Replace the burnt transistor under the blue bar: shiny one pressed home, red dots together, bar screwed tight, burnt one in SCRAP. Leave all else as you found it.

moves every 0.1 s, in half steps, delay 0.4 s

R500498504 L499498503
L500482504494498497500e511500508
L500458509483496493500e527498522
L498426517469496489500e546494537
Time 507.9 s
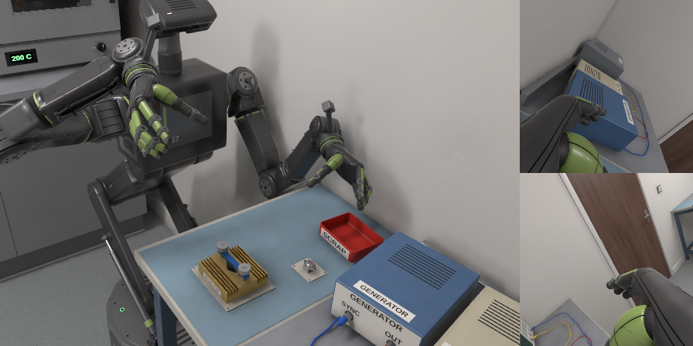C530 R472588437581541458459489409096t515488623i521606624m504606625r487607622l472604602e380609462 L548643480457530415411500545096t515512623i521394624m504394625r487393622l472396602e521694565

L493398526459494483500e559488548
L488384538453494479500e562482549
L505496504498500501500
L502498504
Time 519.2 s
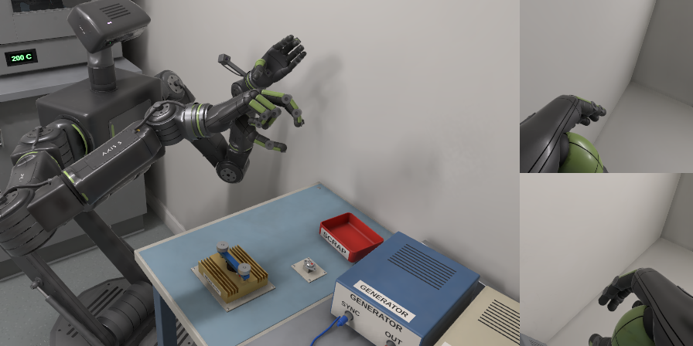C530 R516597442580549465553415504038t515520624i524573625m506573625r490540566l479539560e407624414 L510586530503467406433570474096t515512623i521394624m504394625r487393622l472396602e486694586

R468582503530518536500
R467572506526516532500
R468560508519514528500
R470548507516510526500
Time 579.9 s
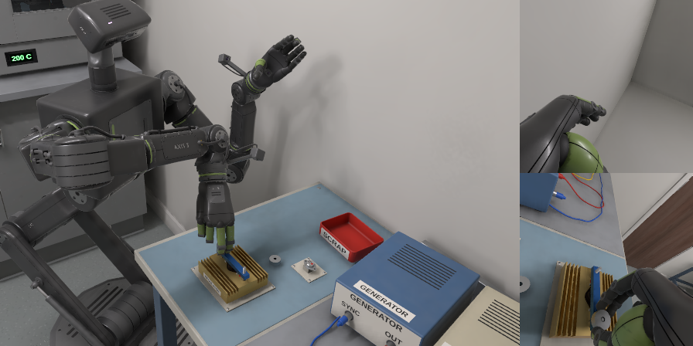C530 R487667459499600500537500407018t516530624i524563625m506563625r490540564l479539558e425603428 L510586531503467406433570474096t515512623i521394624m504394625r487393622l472396602e486694586

R498496501501400497500t500520493i498488496m500490496r500500497l500500498
R498498501501408497500t500517495i499490497m500491497l500500498
R500498500500412500500t499513496i499492498m500493497r500501497l500500498e460526485
R500498500500416500500t500511497i499493498m500494498
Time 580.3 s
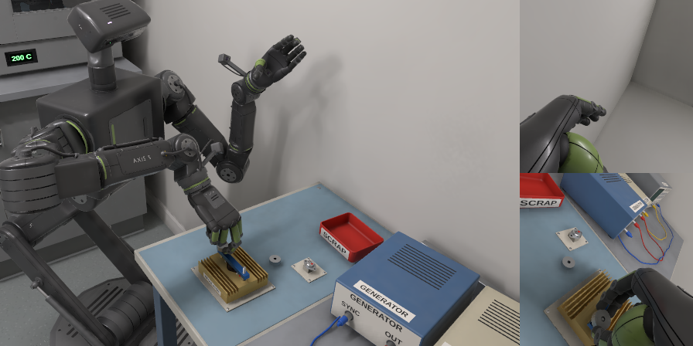C530 R487667459499600500589501453018t516530624i524563625m506563625r490540561l479539555e411607419 L510586530503467406433570474096t515512623i521394624m504394625r487393622l472396602e486694586

R500498500502420499500t499510497i499494498r499501498l500501499
R499498498502418499500t499509497m500495498r499501499l500501499e514550493
R499498498500410500500t499509498e536570495
R499498498498406501500r500502499l500501499e556564505
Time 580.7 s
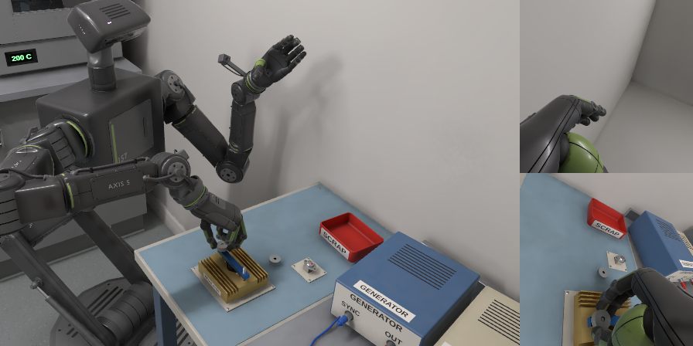C530 R487667459500600499598501520018t516530624i524563625m506563625r491541558l479540553e399614414 L510586530503467406433570474096t515512623i521394624m504394625r487393622l472396602e486694586

R500498500499398503500t500513496i498492497m500493497
R498498501501392502500t500514496i498491497
R498498501501394502500t500513496
R498498501500404500500t500510497i499493498m500494498e582496536
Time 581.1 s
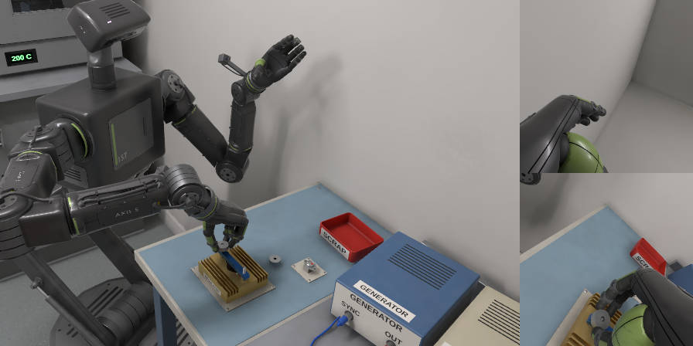C530 R487667459500600500568500574019t515529624i524564625m506563625r490542556l479541551e401624413 L510586530503467406433570474096t515512623i521394624m504394625r487393622l472396602e486694586

R498498501500430500500t500503499i500498499m500498499
R498496501498460501500t500499500i500501500m500501500
R497498499499492503500t500497500i500503500m500503500
R497498499498520501500t500495500i500505500m500505500e485492492
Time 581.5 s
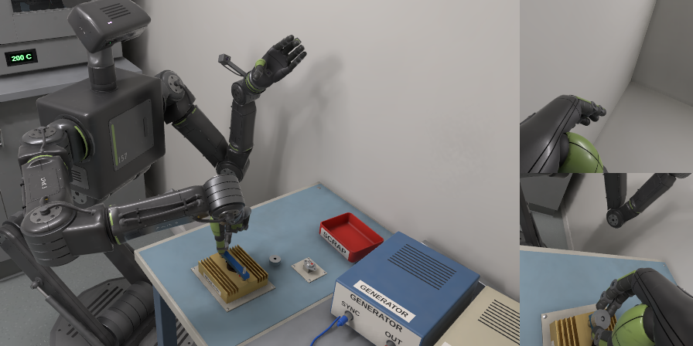C530 R487667459501600500490500599019t516530624i524564625m506563625r490543556l478541551e421630419 L510586530503467406433570474096t515512623i521394624m504394625r487393622l472396602e486694586

R497498499498554501500t499494500i500506500m500507500r500498504l500500503
R497496499500582500500t499496500l500499503
R496498502500600500500i499502500m500503500r500498507l501498506e417496466
R496498502499608498500r500500504l500499504
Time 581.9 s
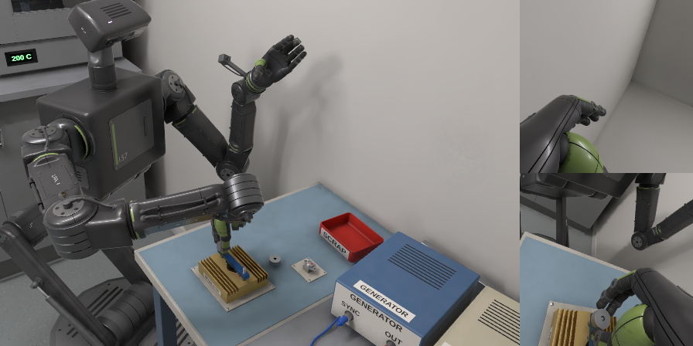C530 R487667459500600500477500597023t516528624i524566625m506566626r490543556l478541551e425630421 L510586531503467406433570473096t515512623i521394624m504394625r487393622l472396602e486694586

R499498503501604497500r500500504l500500503e422476480
R499496503501596497500l500500502
R499496503502588499500r500500502e460468496
R499498503502586499500r500500502
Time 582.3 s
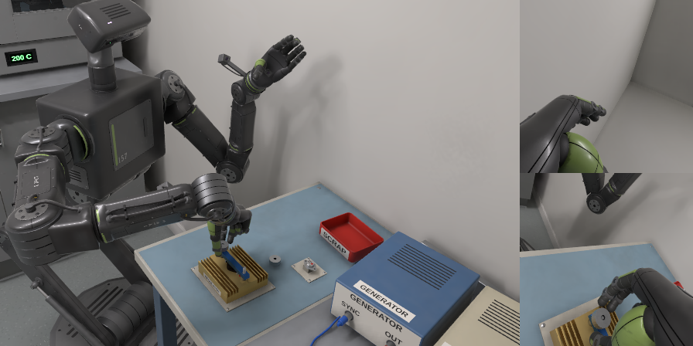C530 R487667459499600499538501593033t515523624i524571625m506572626r490541561l479540555e412629415 L510586530503467406433570474096t515512623i521394624m504394625r487393622l472396602e486694586

R497498504502584499500l500500501
R497496504500586500500r500499501e507470505
R499496503500586500500r500499501
R502498504500592500500e547464516
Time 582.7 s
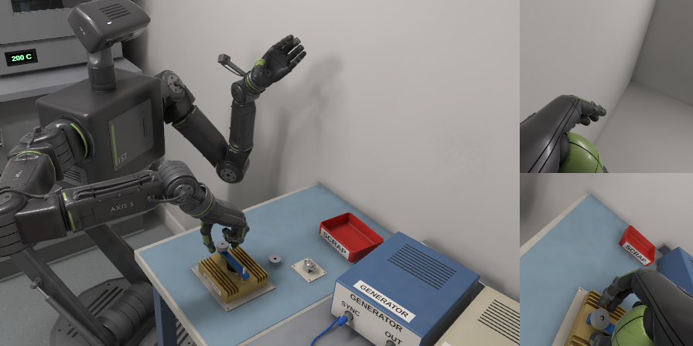C530 R487667459500600499592500540034t515523624i523571625m506572626r490541565l478540558e398622412 L510586530503467406433570474096t515512623i521394624m504394625r487393622l472396602e486694586

R501498502500602500500l501499501
R499496503500610500500
R499498503500614500500e598464550
R499498503500612500500t500504500i500496500m500494499
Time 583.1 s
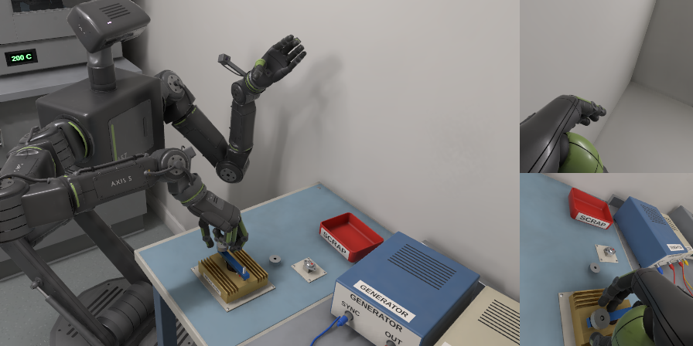C530 R487667459500600500599500486034t515523624i523571625m506572626r490540566l478540559e400617414 L510586530503467406433570474096t515512623i521394624m504394625r487393622l472396602e486694586

R499498503498604501500m500494499e583466560
R497498504499590503500i500496500m500495500e564454563
R496496502499564503500t500503500i500496500m500496500e537452550
R498496501500536500500t500503500i500496500e519468533
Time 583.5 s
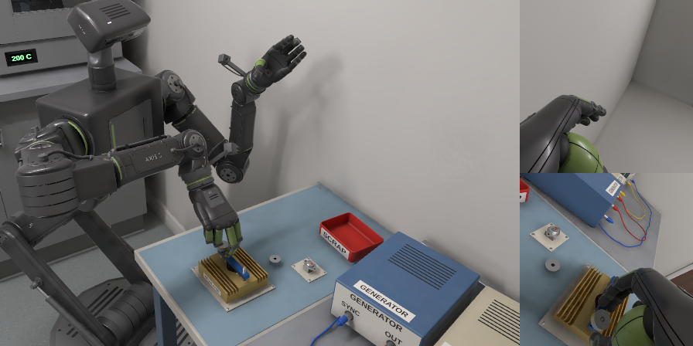C530 R487667459501600500559500419033t515523624i523571625m506572626r490540566l479539560e417610421 L510586530503467406433570473096t515512623i521394624m504394625r487393622l472396602e486694586

R498498501500516500500m500497500
Rt500503500i500498500m500500501
Rt501507499i500497499m500497499r500500499l500500499
Rt502517495i499492497m499492496r500500497l500500498
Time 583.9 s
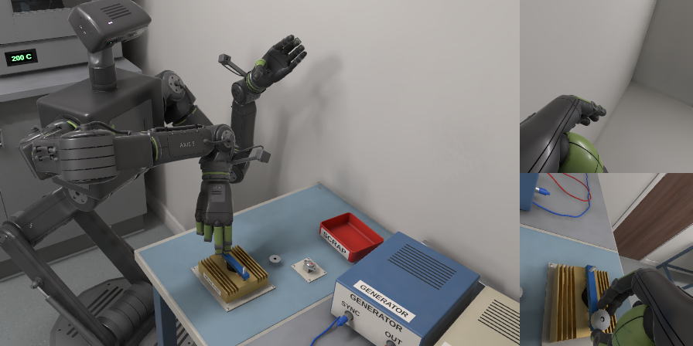C530 R487667459500600499505499400023t515527624i523566625m506565625r490540566l479539560e431601433 L510586531503467406433570473096t515512623i521394624m504394625r487393622l472396602e486694586

R498500501500496500500t503525491i498488496m499487494l501500497
R498500501500486500500t502523491m499489495r500500497
R497500499500468500500t502524491i498487496m500488495r500500497l501501497
R499500498502440499500t502523492r500500497
R499500498502414499500t502522492r500500497l500500498e437502456
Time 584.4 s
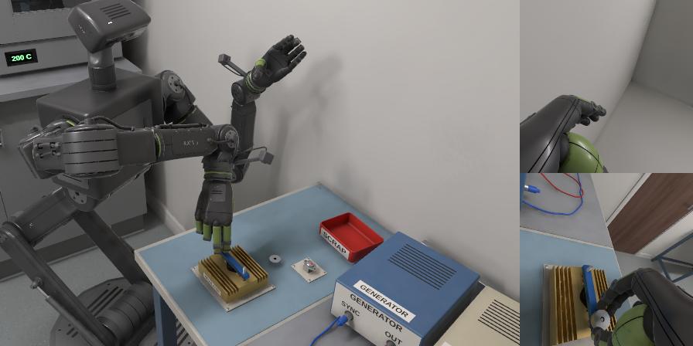C530 R487667459500600500501500400019t515529624i524564625m506563625r490540565l479539559e432600435 L510586531503467406433570473096t515512623i521394624m504394625r487393622l472396602e486694586

R499500498500398500500t502521493i498489497m500489496r500500497l500500498
R498500501500392500500t501519493i498491497m500491496l500500498
R498500501500390500500t501517494m500492497r500501497l500501498
R498500501500392500500t500515496i499492498m500493498l500501498e412536456
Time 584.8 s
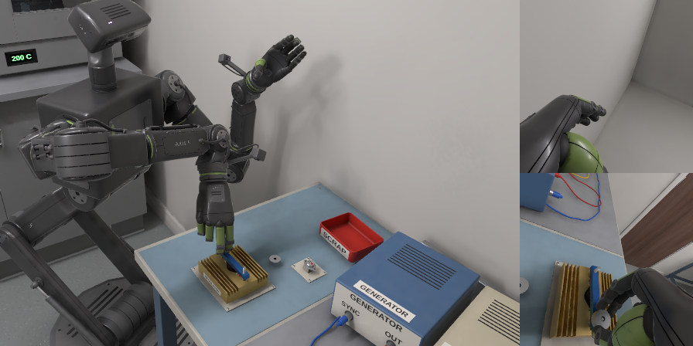C530 R487667459500600500534500406017t515530624i524563625m506562624r490540561l479540555e423600429 L510586531503467406433570473096t515512623i521394624m504394625r487393622l472396602e486694586

R498500501499402498500t500514496i499493498e429526472
R498500501502410499500t500515496r499501499l500501499
R500500500502416499500l500501499
R500500500500420500500t501513496i499493498r499501499
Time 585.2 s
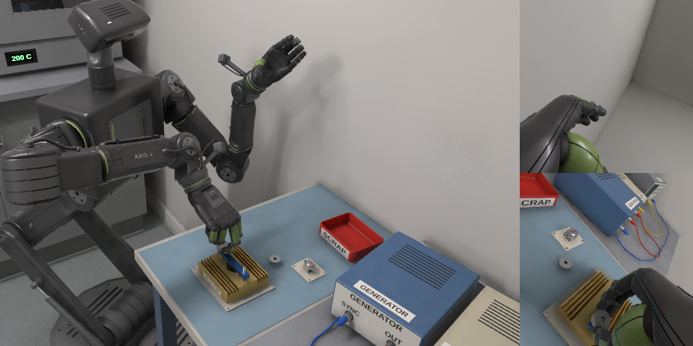C530 R487667459499600500586501449017t515530624i523563625m506562625r491540559l479540553e409606420 L510586530503467406433570474096t515512623i521394624m504394625r487393622l472396602e486694586

R500500500500422500500i499494498m499494497r500502499
R500500500500418500500t500513496e518554491
R499500498500412500500t500512497m500495498e537570494
R499500498500406500500t499515496i499493498m500494498e553564502
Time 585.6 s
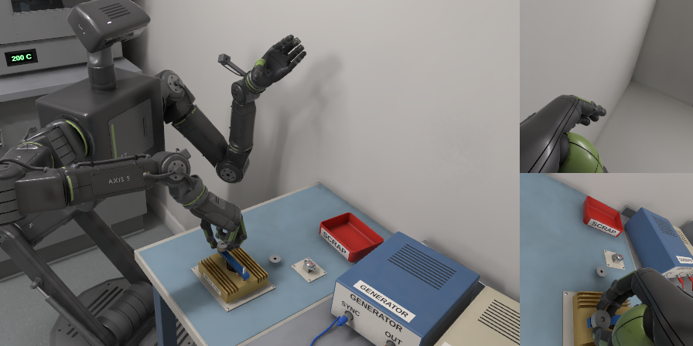C530 R487667459500600500599500515018t515530624i523563625m506562625r490541557l478541551e398612415 L510586530503467406433570474096t515512623i521394624m504394625r487393622l472396602e486694586

R498500501499396503500t499517494i499491497m500493497
R498500501499392503500t499518494i499490497m500492497
R498500501501394502500t499516495
R498500501500406500500t500511497i499493498m500494498e579502535
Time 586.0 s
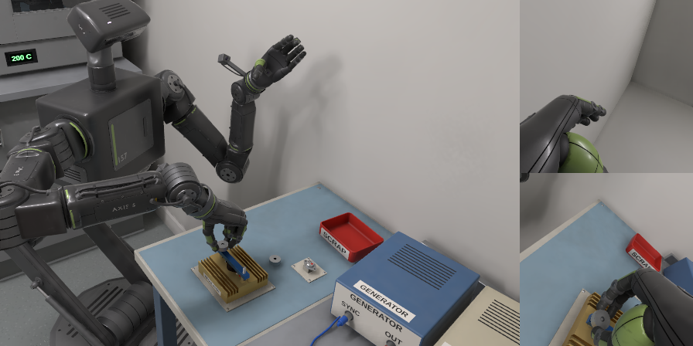C530 R487666459500600500573500569018t516530624i523563625m506562625r490543556l478541551e401622413 L510586530503467406433570474096t515512623i521394624m504394625r487393622l472396602e486694586

R498498501498432501500t500503499i499498499m500498499
R498498501498464501500t500499500i500502500m500501500
R498500501498494501500t500497500i500504500m500503500
R497500499498524501500t500495500i500505500m500506500
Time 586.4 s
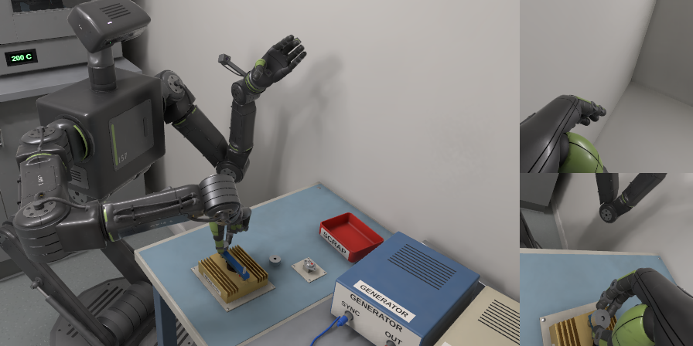C530 R487666459500600500505500600017t515531624i524564625m506563625r490543556l478541551e418629417 L510586530503467406433570474096t515512623i521394624m504394625r487393622l472396602e486694586

R497498499498556501500t499493500i500506500m500508500r500498503l501498503
R497496499500584500500t499495500i500503500m500505500r500498506l500498505e429496467
R496496502500600500500r500499505l500499504
R496498502500606500500r500499503l500499502
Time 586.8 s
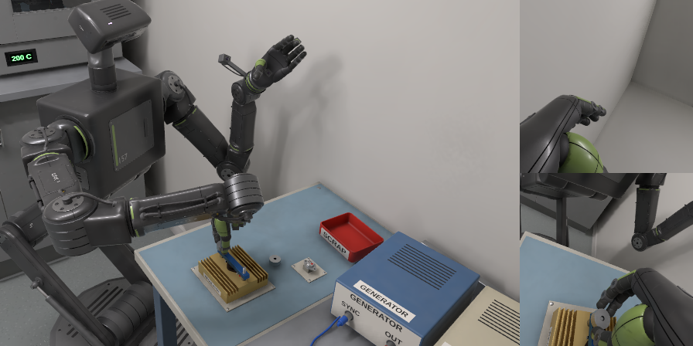C530 R487667459500600500477500597022t516528624i524567625m506565625r490543556l478541551e423628420 L510586531503467406433570473096t515512623i521394624m504394625r487393622l472396602e486694586

R497498504501602497500r500500502l500500502e425474482
R499496503501596497500r500500502
R499496503502590499500r500500502
R499498503502586499500r500500502l501500502e478472500
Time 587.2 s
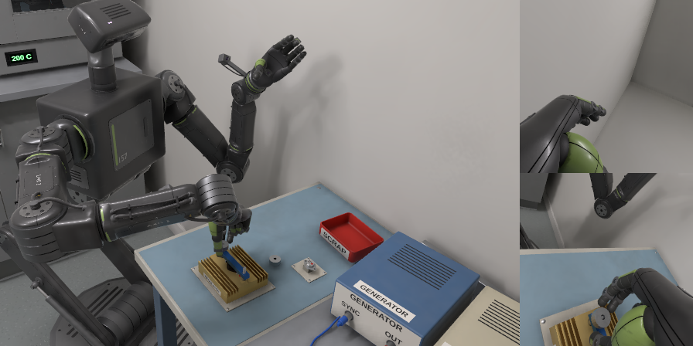C530 R487667459499600499539501592033t515523624i524571625m506571625r490541561l478540555e408627414 L510586530503467406433570474096t515512623i521394624m504394625r487393622l472396602e486694586

R499498503500584500500r500500502
R499496503500586500500r500500502
R499498503500588500500l500500502e526464511
R499498503500590500500l500500501
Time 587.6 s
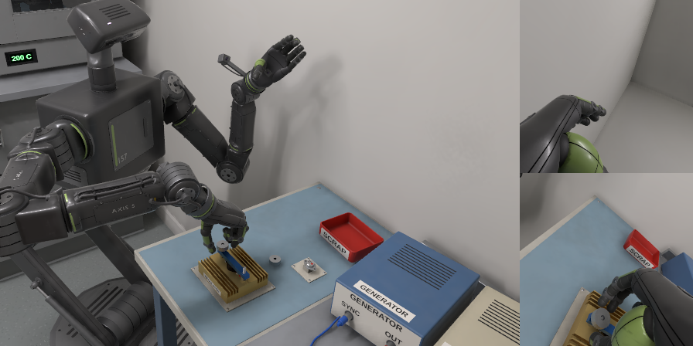C530 R487667459500600499585500552033t515522624i524571625m506571625r490541563l478539557e399622413 L510586530503467406433570474096t515512623i521394624m504394625r487393622l472396602e486694586

R499496503500598500500
R499498503500608500500e586460541
R499498503499612498500
R499498503500610500500t500504500i500496500m500495500e595470557
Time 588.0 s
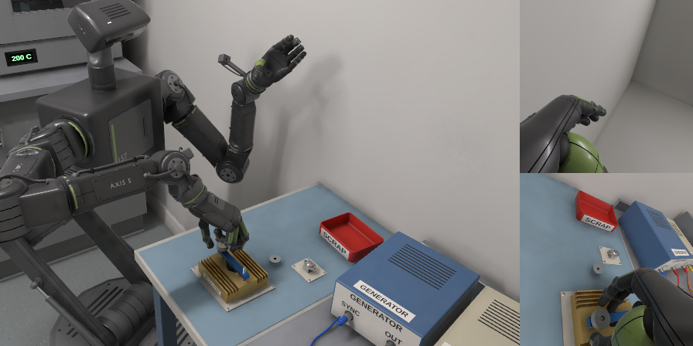C530 R487667459499600500600501492033t515522624i524571625m506571625r490541565l479539559e401616414 L510586530503467406433570474096t515512623i521394624m504394625r487393622l472396602e486694586

R500498504501604502500e584466562
R499498503499590503500i500496500m500495500e565454565
R497498504498564501500t500503500i500496500m500495500e540458551
R496496502500534500500i500496500
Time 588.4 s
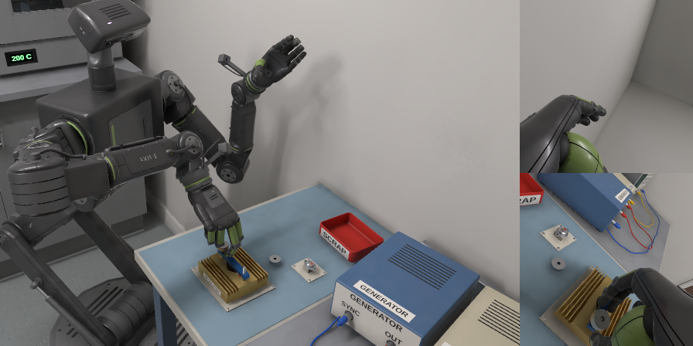C530 R487667459501600500559500419033t515522624i524570625m506571625r490541566l479539559e422607424 L510586530503467406433570473096t515512623i521394624m504394625r487393622l472396602e486694586

R497498499500502500500t500503500
R497498499500472500500t500503500i500501500m500500499
R498498501500440500500t500500501i499500500m500499499
R498498501500414500500t501510498i499494499m500494498r500500499l500500499
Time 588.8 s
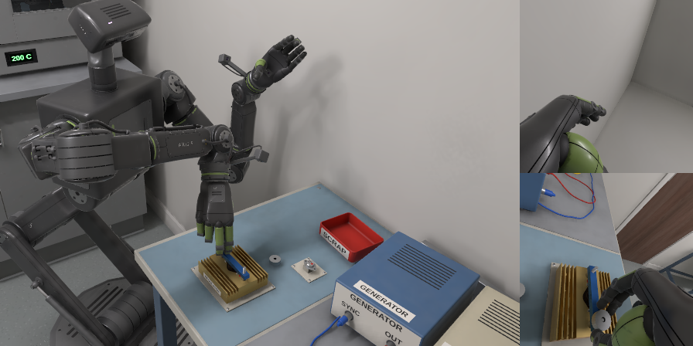C530 R487667459500600499506499400023t515527624i524565625m506565625r490541566l479539559e431599435 L510586531503467406433570473096t515512623i521394624m504394625r487393622l472396602e486694586

R497498499502398499500t501518494i498489497m500489496r500500497l501500497
R497498499502390499500i499490497m500490497
R498498501500390500500t501518494i499490497m500490497r500500497
R498496501500394500500t501518494r500500497l501500498e415538458
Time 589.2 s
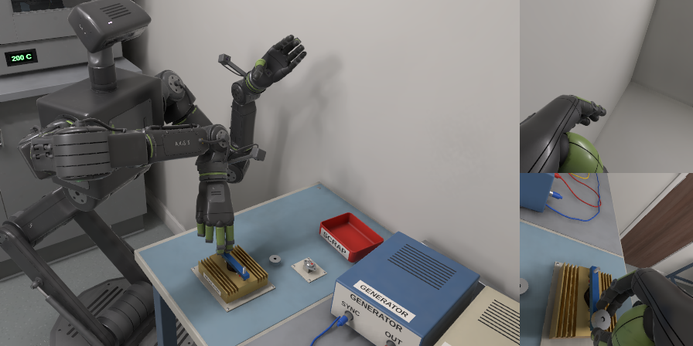C530 R487667459500600499526499403021t515528624i524565625m506564625r490541566l479539559e427600431 L510586531503467406433570473096t515512623i521394624m504394625r487393622l472396602e486694586

R498498501500402500500t501519494i498490497m499489496l500500498
R498498501499412498500m499490496r500500497l500500498
R498498501500416500500t500515496i498492498m499491497r500500497l500500498
R500498500500418500500t500513496i499493498m500493497l500501498
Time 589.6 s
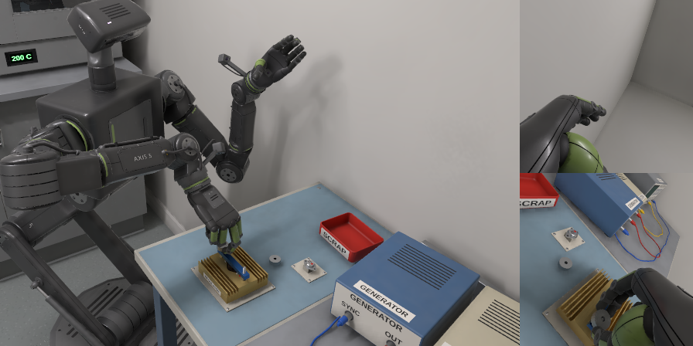C530 R487667459500600500586500449018t516530624i524563625m507562625r490541563l479539557e409607419 L510586530503467406433570474096t515512623i521394624m504394625r487393622l472396602e486694586

R500498500502418499500t500511497i499493498r500501497l500501498
R499498498501416502500t500510498i499494499m500494498l500501498e521554493
R500498500501412502500t499508498i499495499m500495498e541570497
R497498499501404502500t498507498m500496498r499501499l500501499
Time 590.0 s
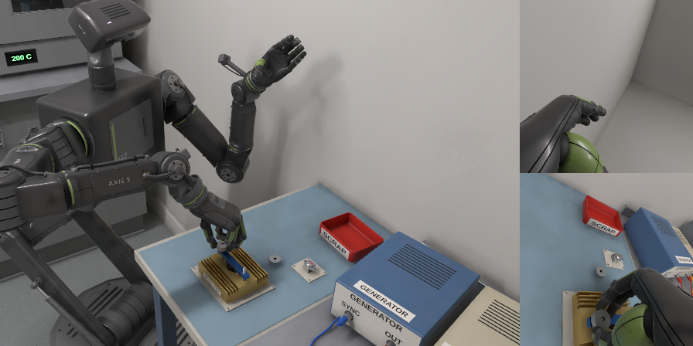C530 R487667459500600499597500523018t516530624i524563625m506562625r491540559l479539554e398615414 L510586530503467406433570474096t515512623i521394624m504394625r487393622l472396602e486694586

R497498499501396502500t498505499i499496499m500497499r499502499
R498498501499392503500t497504499r499501500l500501500
R498498501499396503500r500500502l500500501
R498498501502408504500t499502499i499497499m500497499r500500501
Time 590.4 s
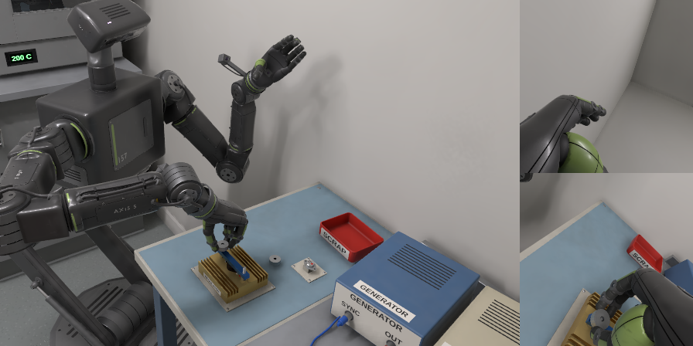C530 R487666459501600499571500570019t517529624i524563626m506562625r491541557l479541552e402624413 L510586531503467406433570474096t515512623i521394624m504394625r487393622l472396602e486694586

R498498501502436504500t500501500i500499500m500499500r500500499l500499500
R498498501499462503500t501499500i500502500m500501500l500500499
Rt501497500i500503500m500504500r500500499
Rt500493500i500507500m500507500r500500501l501500500
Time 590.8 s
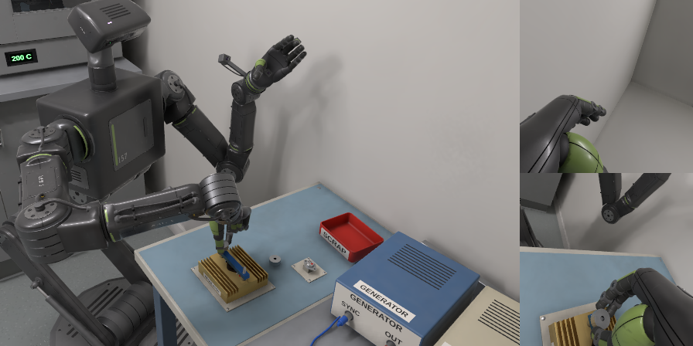C530 R487666459501600499503501600019t516529624i524564626m506563626r490542557l478542552e418629417 L510586531503467406433570473096t515512623i521394624m504394625r487393622l472396602e486694586

Ri500507499m500508499r500499504l500500502
R496498502500498500500t499497500i500504499m500505499l501498505
Ri500500499m500501499r500499507
Rm500499500r500499505l501498504
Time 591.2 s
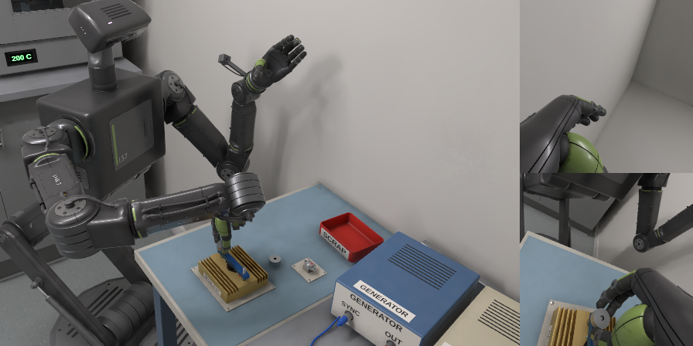C530 R487666459501600500472500596023t516528624i524567626m506565626r490542556l478541551e426630422 L510586531503467406433570473096t515512623i521394624m504394625r487393622l472396602e486694586

R498498501500504500500r500499505l501499503
R500498500500514500500r500500502
R498498501500532500500r500500502l500500502
R498498501500560500500e453494475
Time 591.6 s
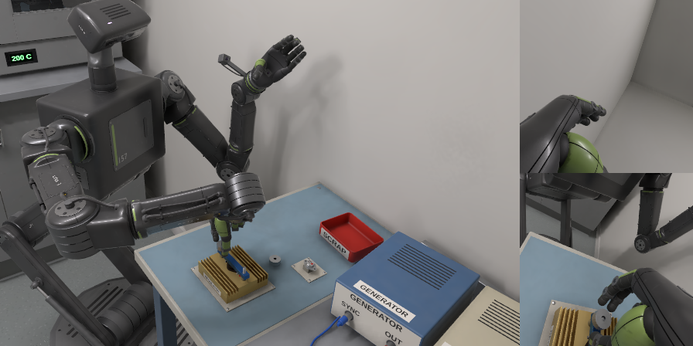C530 R487666459500600500471500596034t516523624i524572625m506572625r490541562l478539556e426630422 L510586530503467406433570474096t515512623i521394624m504394625r487393622l472396602e486694586

R498498501500586500500
R498496501499602498500
R496498502499608498500e414486473
R496496502501602497500e425472482
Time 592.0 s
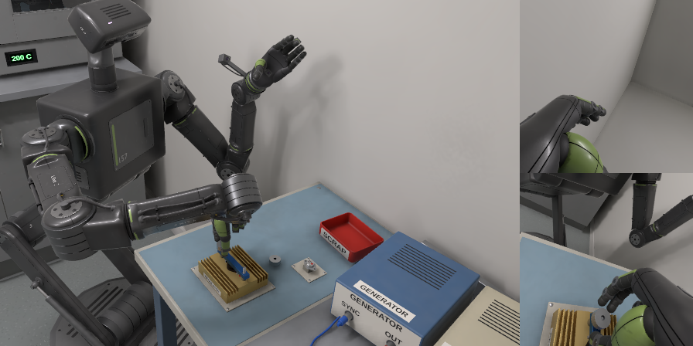C530 R487666459500600500488500599033t516523624i524571625m506571625r490540566l479538559e421630419 L510586530503467406433570474096t515512623i521394624m504394625r487393622l472396602e486694586

R498498501502594499500
R499496503502590499500
R499498503502588499500
R499498503502588499500e495470503
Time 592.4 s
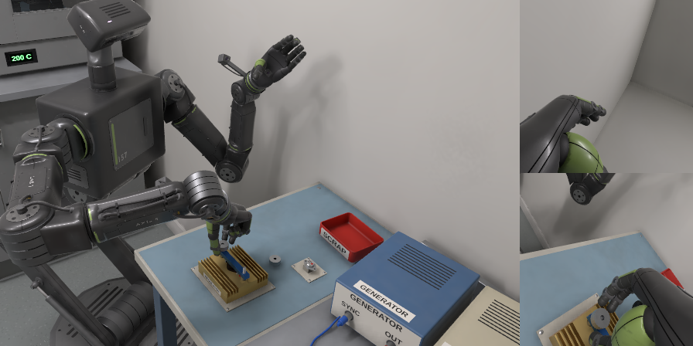C530 R487667459500600499558501581033t516523624i524571625m506571625r490540566l478539559e403626413 L510586530503467406433570474096t515512623i521394624m504394625r487393622l472396602e486694586

R499498503500588500500e514458509
R500496504500590500500
R500498504500598500500
R499498503500608500500
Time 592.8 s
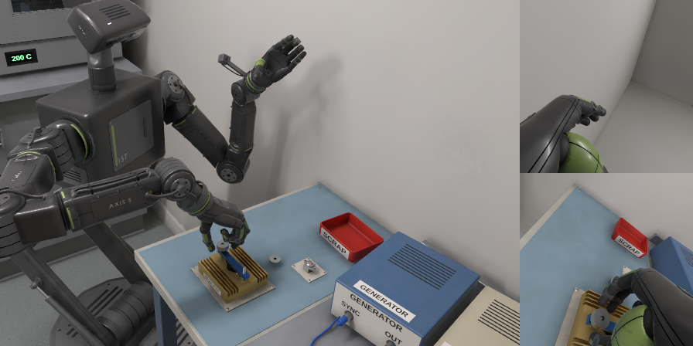C530 R487667459500600500596500529033t516523624i524571625m506571625r490540566l478539559e398621413 L510586530503467406433570474096t515512623i521394624m504394625r487393622l472396602e486694586

R499498503500612500500e592462542
R499498503500614500500t499501500m500499500
R499498503498610501500t499505500i499496500m500495500e594468559
R499498503499602503500e578450568
